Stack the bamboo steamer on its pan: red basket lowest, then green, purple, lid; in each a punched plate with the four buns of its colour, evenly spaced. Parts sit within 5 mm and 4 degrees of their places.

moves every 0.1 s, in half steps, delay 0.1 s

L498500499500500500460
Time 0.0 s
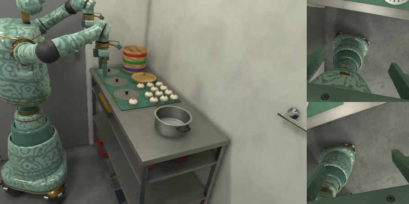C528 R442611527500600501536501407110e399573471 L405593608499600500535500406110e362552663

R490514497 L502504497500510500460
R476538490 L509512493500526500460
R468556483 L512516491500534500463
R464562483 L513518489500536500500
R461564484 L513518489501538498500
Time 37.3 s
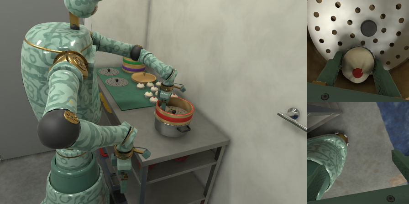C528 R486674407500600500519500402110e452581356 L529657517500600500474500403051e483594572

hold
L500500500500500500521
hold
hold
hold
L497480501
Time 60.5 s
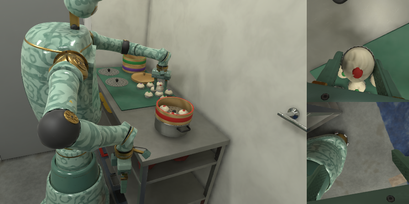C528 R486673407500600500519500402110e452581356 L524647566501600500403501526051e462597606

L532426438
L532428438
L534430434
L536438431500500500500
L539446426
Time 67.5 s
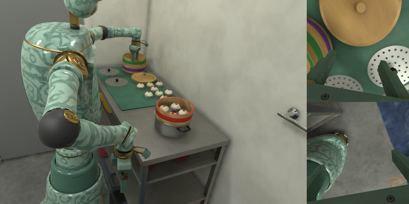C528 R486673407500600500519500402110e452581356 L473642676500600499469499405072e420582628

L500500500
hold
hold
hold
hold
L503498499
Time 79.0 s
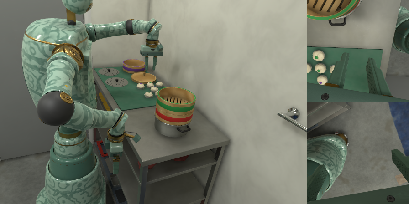C528 R475674429500600500519500402110e441581378 L503606541502600500404502472031e470563604

L450504593501470503500
L447506594501470503500
L448512592499470502500
L451518592499470502500
L451528592501470503500
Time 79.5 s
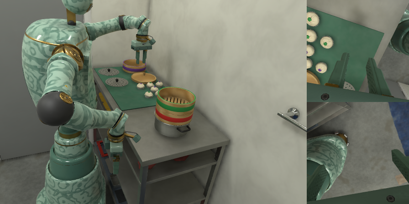C528 R475673429500600500519500402110e441581378 L489607566502600500416501446031e453563628

L453536588501472503500
L455544585501472503500
L457552581501474503500
L458556580500474500500
L459558578500474500500
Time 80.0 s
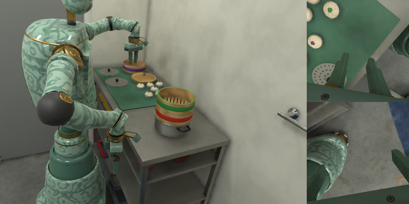C528 R475673429500600500519500402110e441581378 L476618590500600500433500426031e429570645

L458558575502476501500
L459558573502476501500
L460558576500476500500
L460558576500476500500
L460558576500476500500
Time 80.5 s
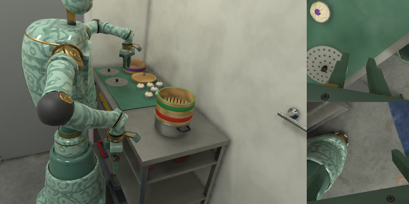C528 R475673429500600500519500402110e441581378 L464634611500600500453500412031e404577651

L461558574500476500500
L461556574500476500500
L460556576501476498500
L460558576501474498500
L461558574500476500500
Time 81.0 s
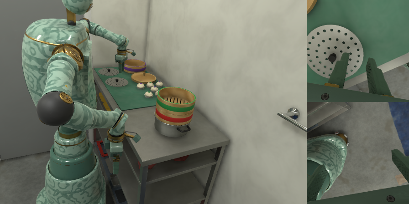C528 R475673429500600500519500402110e441581378 L453651633500600500475500403031e385577649

L464554572500478500500
L468546562500480500500
L480526537503488499500
L494506510503496499500
hold
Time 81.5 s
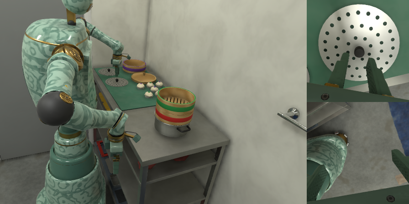C528 R475673429500600500519500402110e441581378 L443664650500600500494500400031e379576648

hold
L500500500
hold
L499514497500500500504
L501538494
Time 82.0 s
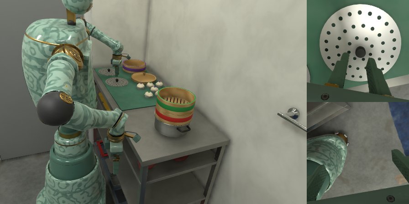C528 R475673429500600500519500402110e441581378 L443664650500600501494501400031e379576648

L502552492
L500550496497500501500
L498536499
hold
hold
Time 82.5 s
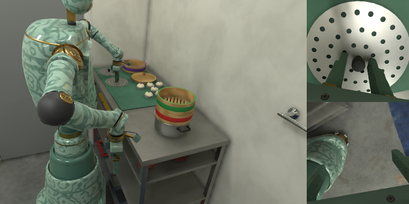C528 R475673429500600500519500402110e441581378 L443676649500600499494499400035e385579649

hold
L500500500
L500500500500500500466
hold
hold
hold
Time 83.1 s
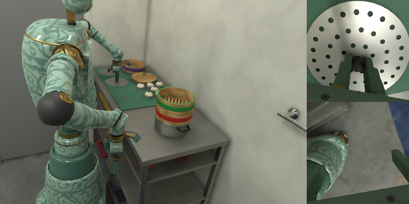C528 R475673429500600500519500402110e441581378 L443676649500600500494500400020e385579649

L503486495
L511460486
L525442466
L541440443
L554444428500498500500
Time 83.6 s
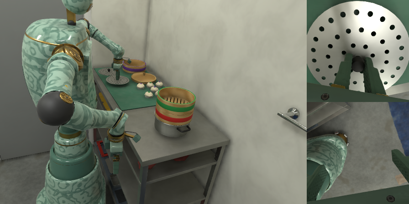C528 R475673429500600500519500402110e441581378 L446669645500600500494500400020e384578649

L559448423
L557450422
L557450422500498500500e570508504
L557450422e579502500
L557450422e585500494
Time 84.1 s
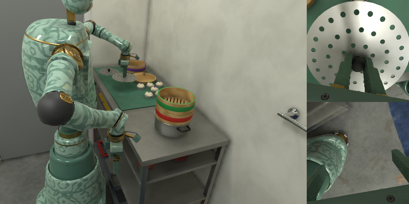C528 R475673429500600500519500402110e441581378 L462654624500600500496500400020e398580651

L557450422e584496492
L556452424498498499500e588488485
L556452424e589486478
L556450424
L557450422500500500500
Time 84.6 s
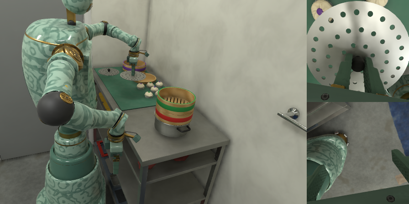C528 R475674429500600500519500402110e441581378 L479641603500600500497500400020e423578647

L557450422500498500500
L556452424
L556454424
L558456421498498499500
L561460420
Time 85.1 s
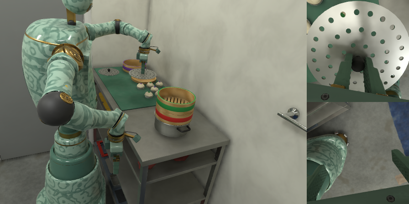C528 R475673429500600500519500402110e441581378 L496627582500600500498500400020e447571634

L561468420
L563476417
L564482415500498500500
L566488416
L566494416499498497500
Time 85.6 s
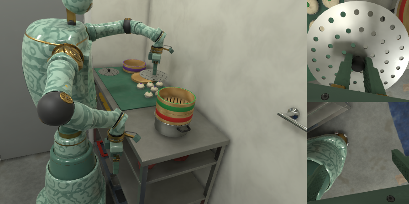C528 R475673429500600500519500402110e441581378 L514619558499600500500500400020e466564612

L564500415
L559508423
L548516438499498497500
L533516459
L514508485
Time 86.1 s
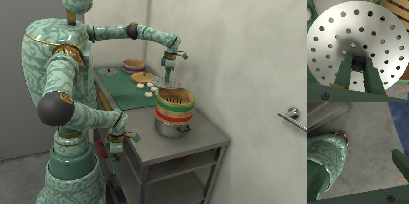C528 R475674429500600500519500402110e441581378 L530621537499600500501500400020e476567584

hold
hold
hold
B500499500
B502492500
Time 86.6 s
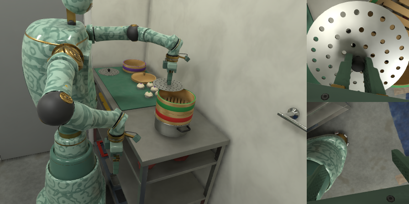C528 R475673429500600500519500402110e441581378 L532622535500600500502500400020e477568581

B505480500
B508468500
B510461500
B510461500
B508467500
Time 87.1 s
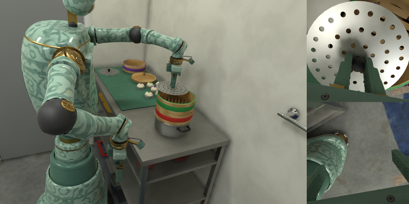C528 R481674416500600500519500402110e447581366 L538622522500600500502500400020e482568569

B505478500
hold
hold
L497520510
L499546506
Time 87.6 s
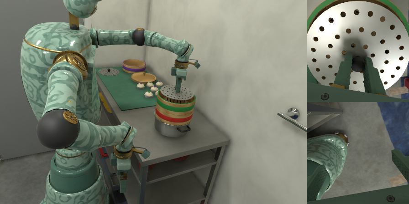C528 R485673407500600500519500402110e451581357 L542622514500600500502500400020e487568560

L499562502
L498564499
L497558501
L500546500
L500526500
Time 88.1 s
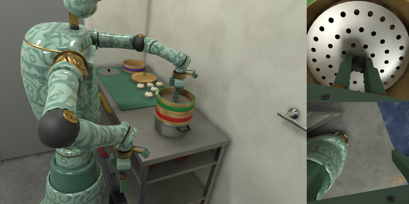C528 R485673407500600500519500402110e451581357 L542638514500600500502500400020e487577561

hold
hold
hold
L499502497
L500502493
hold
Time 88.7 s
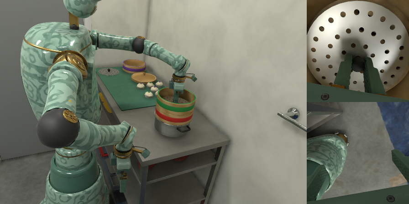C528 R485673408500600500519500402110e451581357 L542641514500600500502500400020e487579561

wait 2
L500502500500500500540
L500502500500500500540
L500502500500500500540
L500502500500500500540
L500502500500500500540
L500500500500500500531
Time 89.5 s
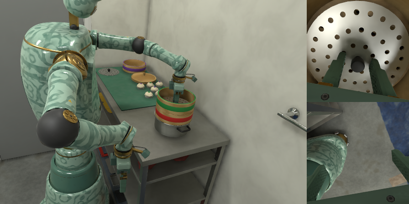C528 R485674407500600500519500402110e451581357 L542641514500600500502500400056e487579560

hold
hold
L497492501
L497458505
L495422513
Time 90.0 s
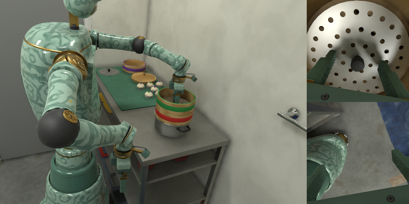C528 R485674407500600500519500402110e451581357 L542640514500600500502500400072e487579560

L482418538500504500500
L469434568500506500500
L463460590500508500500
L460486599499510502500
L458504603501510503500
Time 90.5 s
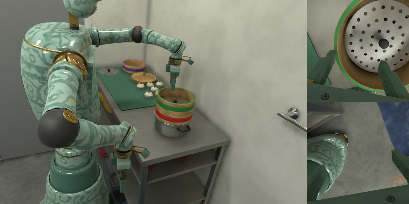C528 R485673408500600500519500402110e451581357 L535623530501600500496500400072e483568577

L456514602501510503500
L458524598501510503500
L461534598502508501500
L463548594500508500500
L463556590500508500500
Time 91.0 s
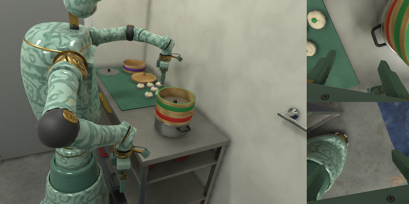C528 R485673407500600500519500402110e451581357 L524629557501600500488500401072e469572601

L465562584502508501500
L467568580502508501500
L469570579499508502500
L469568579500506500500
L469568577501506498500
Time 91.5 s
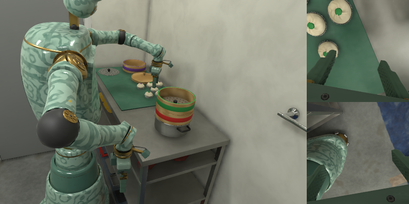C528 R485673407500600500519500402110e451581357 L514648580500600499480499402072e454583615

L469568577500508500500
L471564573500506500500
L476556565501506498500
L485534537
hold
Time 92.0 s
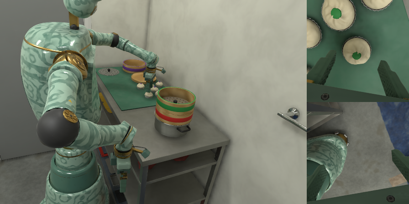C528 R485673408500600500519500402110e451581357 L506665600501600499474500403072e440591622

hold
L500498500
L500504500
L502526497
L505546491501500503500
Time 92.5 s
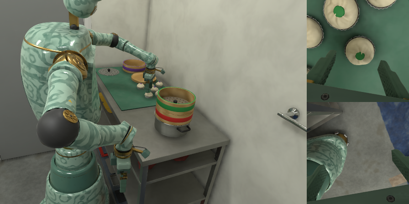C528 R485673408500600500519500402110e451581357 L506667600501600500474500403072e440591622

L506550494
L502544497
L497524501
L499506502
L500500500
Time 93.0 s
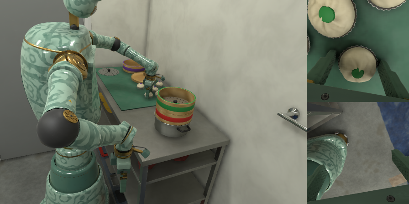C528 R485673408500600500519500402110e451581357 L507677599499600500474500403072e443597619

hold
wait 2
L498498499
hold
hold
L500500500500500500478
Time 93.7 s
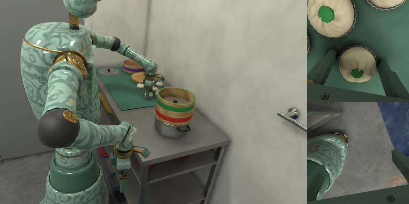C528 R485673407500600500519500402110e451581357 L507677599500600500474500404072e443597619

hold
hold
hold
hold
hold
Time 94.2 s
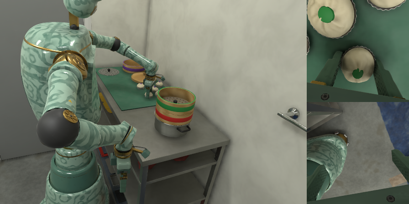C528 R485673407500600500519500402110e451581357 L507677599500600500474500404052e443597619

L499492497
L506464485
L516434472
L527424454
L535430437
L539434430e552470475
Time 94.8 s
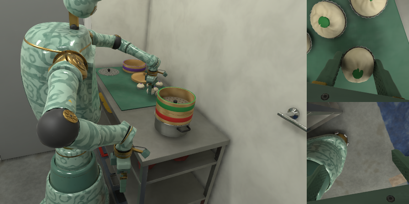C528 R485673408500600500519500402110e451581357 L510666593500600500474500404051e446592619

L538436427
L535434425
L531434423
L529436424
L527436423
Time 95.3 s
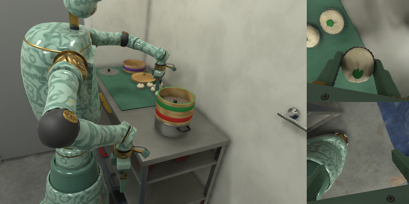C528 R485673407500600500519500402110e451581357 L521648572500600500474500404051e460584610

L521436422
L516436421
L515436420
L512436421
L507434418
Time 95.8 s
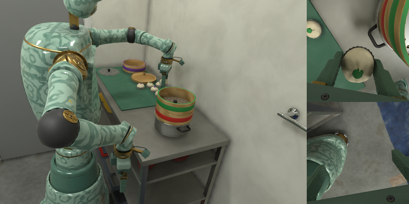C528 R485673407500600500519500402110e451581357 L527630550500600500474500404051e473574597

L502436418
L500440417500500500500
L499450416
L498490420
L497536431
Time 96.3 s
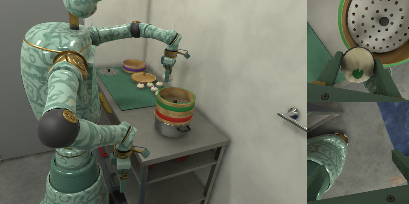C528 R485673407500600500519500402110e451581357 L529613527500600500474500404051e481562580

L498574460
L499594486
L499596497
L498584499
L497552501
